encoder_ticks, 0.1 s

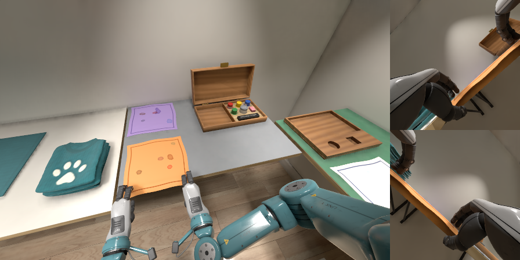R joints 47 23 -106 107 -57 -99 104, 437 -55 -3, 79 0 -62, 62 0 79, 34, tips 16 22 124, 21 71 126, 4 71 125. L joints 6 35 -57 115 -79 -60 98, 439 144 -2, 79 -1 -62, -62 0 -79, 34, tips 15 -22 124, 21 -71 126, 4 -71 125. Torso joints 244. Base. Head -14 43. Camera 174 -20 523, 70 -18 -69, -25 -97 0
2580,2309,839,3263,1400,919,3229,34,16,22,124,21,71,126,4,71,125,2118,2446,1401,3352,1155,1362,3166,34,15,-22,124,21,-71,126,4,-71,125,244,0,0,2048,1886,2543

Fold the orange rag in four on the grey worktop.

2589,2314,854,3269,1421,934,3225,25,16,26,124,21,65,126,4,68,125,2129,2443,1412,3359,1191,1373,3143,26,15,-26,124,21,-65,126,4,-68,125,244,0,0,2048,1885,2543
